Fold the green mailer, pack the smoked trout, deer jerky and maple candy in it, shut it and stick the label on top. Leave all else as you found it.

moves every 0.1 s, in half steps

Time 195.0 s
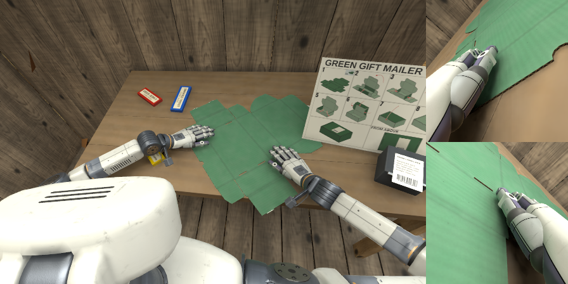C553 R543696356488594533465465587029t555604574i527643597m504653602r482645597l460623585e600632255 L457695391525595517418530451029t555396574i527357596m504347602r482355597l460377585e355657330

Ri500498503 Li500500501
Ri500497503
Ri500498502 Li500502502r501501501
Ri500496504 Li500503503
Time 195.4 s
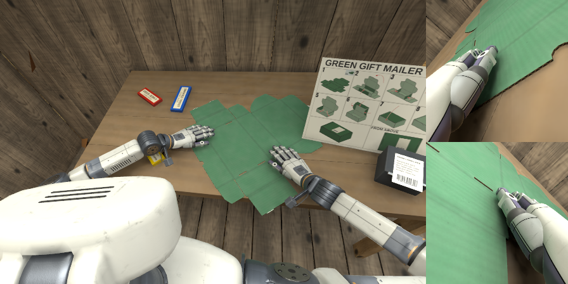C553 R543696356488594532465465587030t555604574i527644597m504653602r482645597l460623585e600632255 L457695391525595517418530451030t555396574i527356596m504346601r482355597l460377585e355657330

Ri500497503
Lr500501501
Rm502479518
Li500502503
hold
Li500503504
hold
Lm501520517
Li500503503
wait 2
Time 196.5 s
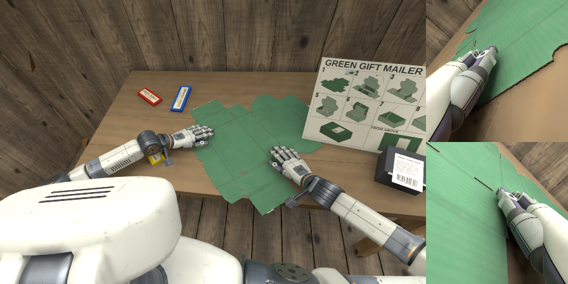C553 R543696356488594532465465587030t555604574i527644597m504653602r482645597l460623585e600632255 L457695391525595517418530451029t555396574i527357597m504347602r483355597l460377585e355657330

Ri499497504
hold
Rm501479519 Lr499500501
Ri500498503
Ri500497503
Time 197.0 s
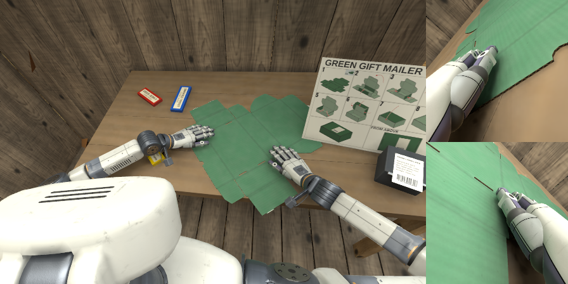C553 R543696356488594532465465587030t555604574i526644597m504654602r482645597l460623585e600632255 L457695391525595517418530451029t555396574i527357597m504347602r482355597l460377585e355657330

Ri500496504m502479518r500498503 Lm502519517r500501500
Rm502480518
Ri500497503 Lr501500499
Rm502479518r500499502 Li500502502
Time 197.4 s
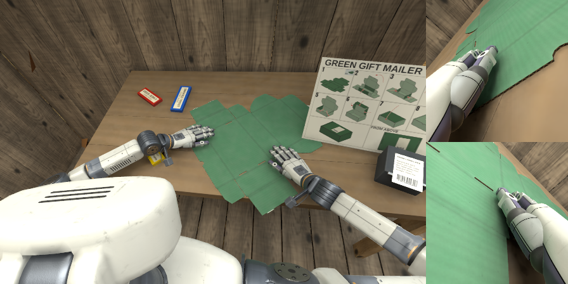C553 R543696356488594532465465587030t555604574i526644596m504654601r482645597l460623585e600632255 L457695391525595517418530451029t555396574i527357597m504347602r482356599l460377585e355657330

Ri500496504r500499501
Rm502479518r500498503 Lm501518516r500499498
Rm502478518r500497503 Li500502503r500499497
Rm502478518r500498502 Lr500499497
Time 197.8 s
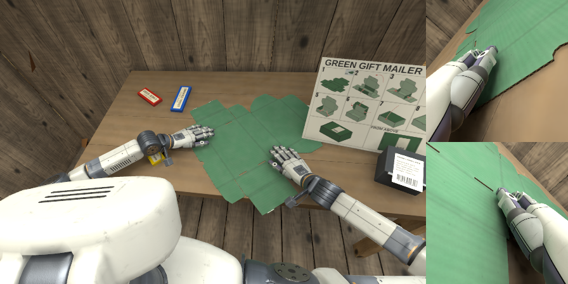C553 R543696356488594532465465587030t555604574i526643597m504654602r482645598l460623585e600632255 L457695391525595517418530451029t555396574i527357597m505347602r482356598l460377585e355657330

Rr500498502 Li500502502r500499497
Ri500496504r500499501 Li500501502r500500497
Lr500499496
Ri500496505r500498502
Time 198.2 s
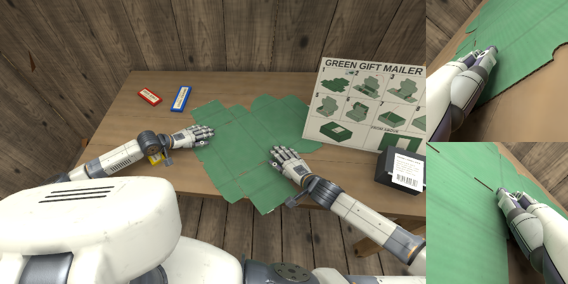C553 R543696356488594532465465587029t555604574i526643597m504653602r482645597l460623585e600632255 L457695391525595517418530451030t555396574i527356596m504346602r482355596l460377585e355657330

Li500503504r500501500
Li500504504r500501503
Ri501496504 Li500505505
Li500502502m501519516r500502503
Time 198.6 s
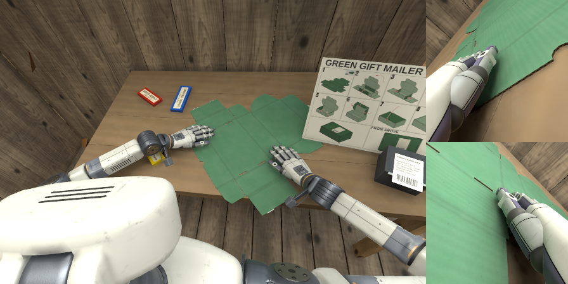C553 R543696356488594532465465587029t555604574i526643597m504653602r482645597l460623585e600632255 L457695391525595517418530451029t555396574i527357598m504347602r483355597l460377585e355657330

Li500501501r500500501
Rr501498502 Li500501500m501518515r500500501
Ri500497504 Li500501500r500499500
Li500501500m501517515
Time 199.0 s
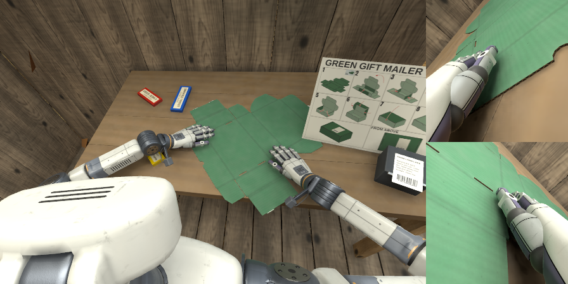C553 R543696356488594532465465587029t555604574i527643597m504653602r483645597l460623585e600632255 L457695391525595517418530451029t555396574i527357598m504347603r482355598l460377585e355657330

Li500501499r500500499
Ri500497503m502479519r500498502 Li500501499
Ri500498502 Li500501499r500504504
Ri500497503 Li500500498r500499499
